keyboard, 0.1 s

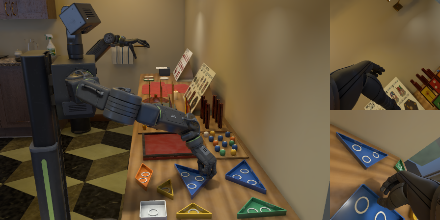R 145 560 957, -9 99 5, 84 10 -53, 14, tips 13 26 105, 20 53 105, 5 53 105, -9 34 56, -18 32 50. L -138 209 1752, 64 77 -7, -76 64 9, 81, tips 13 10 103, 18 -89 104, 3 -90 105, -11 -90 102, -24 -88 86. Base. Camera 606, 0 31 95, 100 0 0

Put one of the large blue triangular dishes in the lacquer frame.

R> f5 s1 x1
